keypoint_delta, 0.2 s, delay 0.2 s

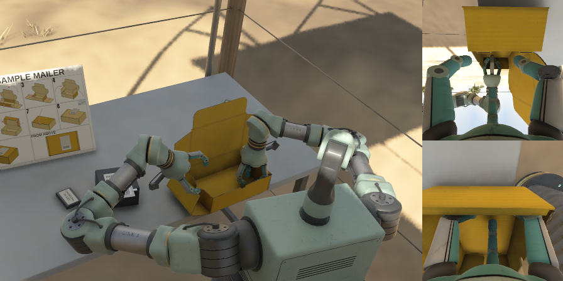R 284 1264 1413, 0 100 0, 8 0 -100, 32, tips 0 -24 147, 21 12 146, -21 12 146. L 87 1147 1276, 58 70 41, -79 35 50, 83, tips 0 50 147, 43 -25 147, -43 -25 147. Base. Camera 1291, 8 62 78, 99 -12 0

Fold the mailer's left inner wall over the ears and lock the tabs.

R538500502501501504499501495i500500500m500500500 L491492500474512522534483474t500522500i520488500m480488500 B500500500
